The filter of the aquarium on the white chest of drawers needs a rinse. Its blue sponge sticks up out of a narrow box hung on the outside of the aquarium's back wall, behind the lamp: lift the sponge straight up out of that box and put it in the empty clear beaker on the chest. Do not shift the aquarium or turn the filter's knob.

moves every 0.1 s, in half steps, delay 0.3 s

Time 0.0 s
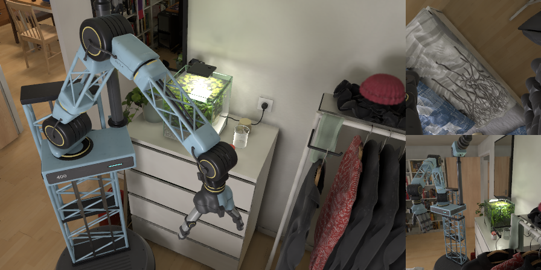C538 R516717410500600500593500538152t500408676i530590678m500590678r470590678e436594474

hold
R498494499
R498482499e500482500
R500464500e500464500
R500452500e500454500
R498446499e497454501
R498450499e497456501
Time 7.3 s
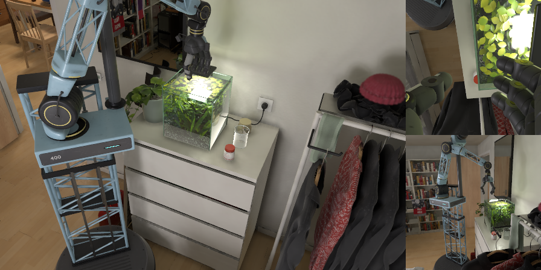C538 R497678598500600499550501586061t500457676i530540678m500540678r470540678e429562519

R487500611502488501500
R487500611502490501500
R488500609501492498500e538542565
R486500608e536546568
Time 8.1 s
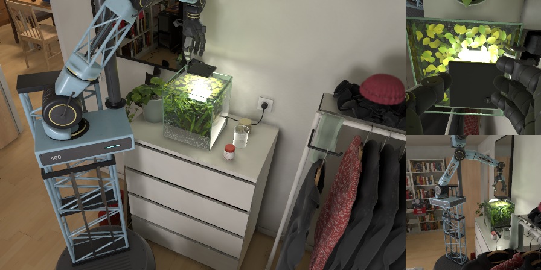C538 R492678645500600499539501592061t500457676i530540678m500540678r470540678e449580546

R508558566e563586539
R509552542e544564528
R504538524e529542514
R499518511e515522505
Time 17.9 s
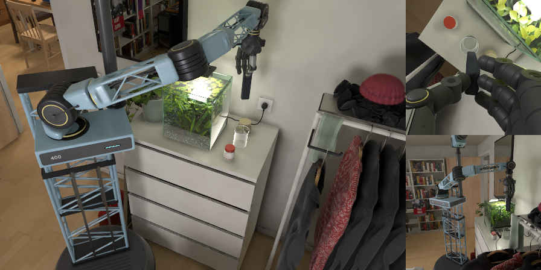C538 R559685602500600500469500595009t500484676i530514678m500516679r470514678e493628509

R499604497500486500500e516550485
R498594499e513544491
R497572501e510536494
R500548500
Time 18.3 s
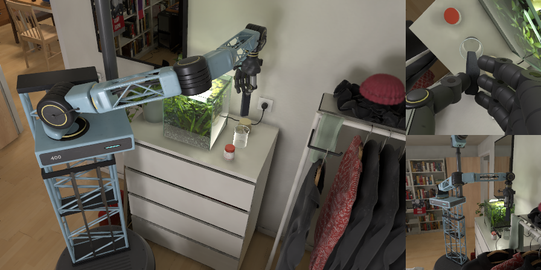C538 R561709601500600499455500589009t500484676i530514678m500516679r470514678e497640505

R498522499
hold
hold
hold
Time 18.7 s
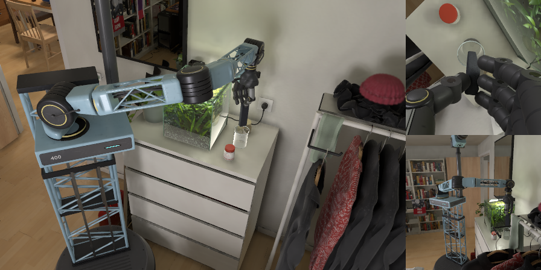C538 R561720601500600499454500589009t500484676i530514678m500516679r470514678e498645504

R500500500
hold
R498508499
R498522499
R499546497
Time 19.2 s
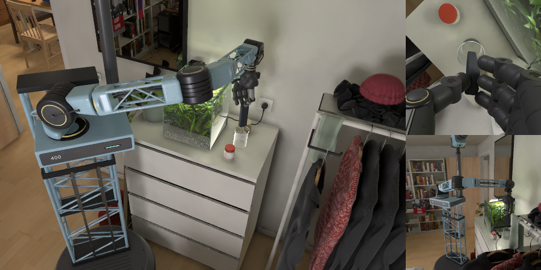C538 R560721601500600500454500589009t500484676i530514678m500516679r470514678e498645504

R499568497e507534495
R499580497e508546493
R500582496e507544495
R498574495e506538496
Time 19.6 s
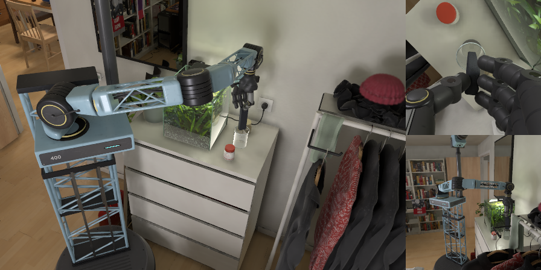C538 R560730600500600500454500589009t500484676i530514678m500516679r470514678e499649504

R497556496
R498540499
R498528499
R498520499
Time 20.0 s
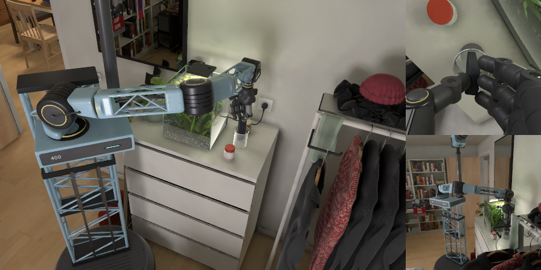C538 R560745600499600500454500589009t500484676i530514678m500516679r470514678e501658503

hold
hold
hold
hold
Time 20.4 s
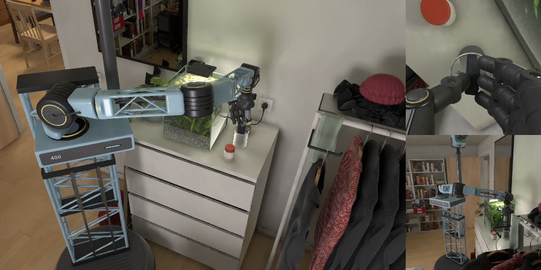C538 R560750600500600500454500589009t500484676i530514678m500516679r470514678e501659503

hold
hold
R498498499
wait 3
Rt500500499i500502501m500499500r500502501
Rt500495500i500506501m500504500r500507501
Rt500489500i500512501m500510500r500512501
Rt500488500i500512500m500511499r500512500
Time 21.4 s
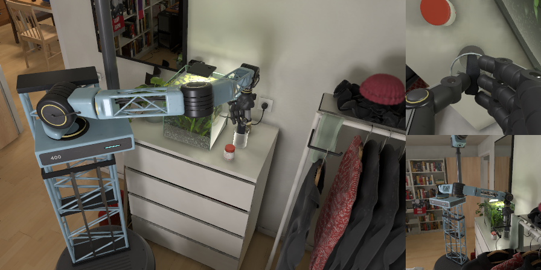C538 R560750600500600500454500589009t500483676i530514678m500516679r470514678e501659503

Rt500490500
hold
hold
Rt500499500
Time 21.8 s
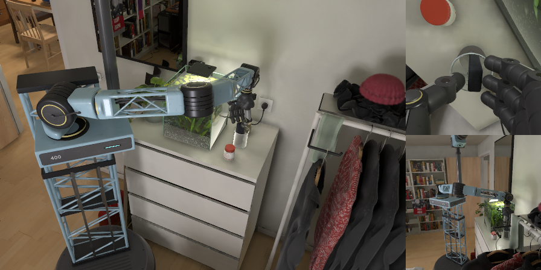C538 R560750600500600500454500589028t500474676i530525678m500525678r470525679e501659503

R500488500t500498500i500503500m500502500r500502500
R500470500t500494500i500506500m500506500r500506500
R498444499t500491500i500509500m500509500r500509500e496476494
R498420499t500489500i500511500m500511500r500511500e493464492
R498408499t500488500i500512500m500512500r500512500e492454498
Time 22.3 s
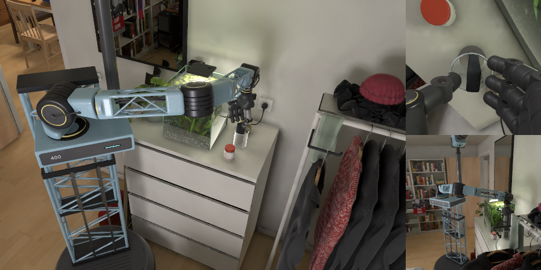C538 R560748600500600500454500589036t500469676i530529678m500528678r470528678e501658503

R498404499t500487500i500512500m500512500r500512500e491454500
R500416500i500509500m500509500e491462500
R500438500
R500466500
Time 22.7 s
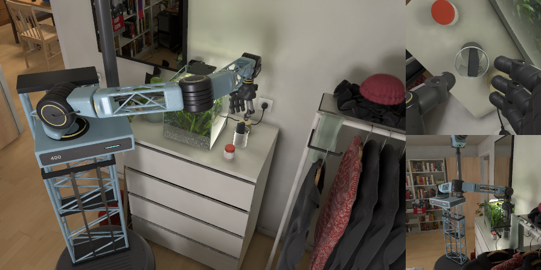C538 R560731600500600500454500589059t500458676i530541678m500541678r470541679e499649502

R500484500
hold
hold
hold
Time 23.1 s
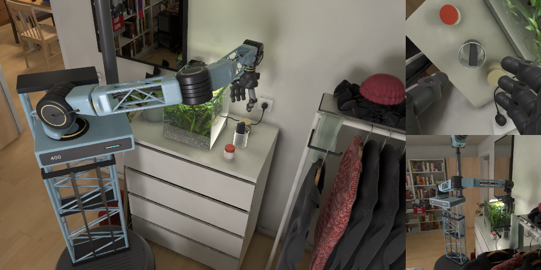C538 R560720600500600500454500589074t500451676i530548678m500547678r470547679e498644503

hold
hold
hold
hold
